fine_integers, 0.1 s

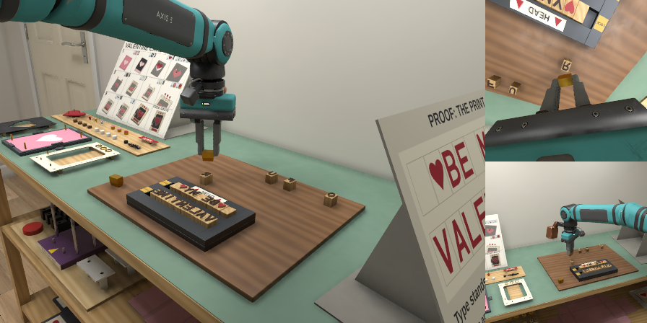R 846 -10 87, 1 0 -100, -28 96 -1, 23. Camera 192 -351 351, 86 34 -37, 38 -92 3
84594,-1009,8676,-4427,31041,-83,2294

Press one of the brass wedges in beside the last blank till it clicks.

79290,1106,8763,-12328,28884,54,0
